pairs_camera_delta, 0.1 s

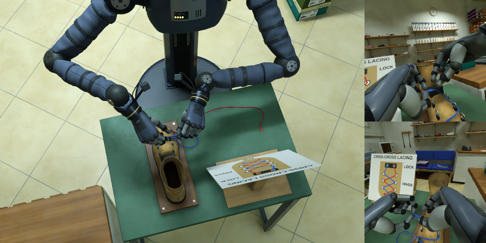R -48 46 1528, 66 26 70, 22 83 -52, 4, tips 15 32 125, 16 60 126, 6 43 74, -10 40 66, -21 39 60. L -16 56 1551, -51 79 34, -14 -46 88, 0, tips 17 -37 107, 20 -53 109, 7 -44 65, -10 -42 57, -22 -42 52. Base. Camera 1589, -1 -40 -92

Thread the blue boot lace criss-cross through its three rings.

R: position x=+0 y=+0 z=+1 rotation rx=-0.1 ry=-0.1 rz=+0.6 grip=-1 thumb thumb_x=+0 thumb_y=+0 thumb_z=+0 index index_x=+0 index_y=+1 index_z=+0 middle middle_x=+0 middle_y=+0 middle_z=+0 ring ring_x=+0 ring_y=+0 ring_z=+0 little little_x=+0 little_y=+0 little_z=+0 | L: position x=+0 y=+0 z=+0 thumb thumb_x=+0 thumb_y=-4 thumb_z=-2 index index_x=+0 index_y=+6 index_z=-3 middle middle_x=+0 middle_y=+0 middle_z=+0 ring ring_x=+0 ring_y=+0 ring_z=+0 little little_x=+1 little_y=+1 little_z=-1 | base forward=+0 left=+0 turn_left=+0.0
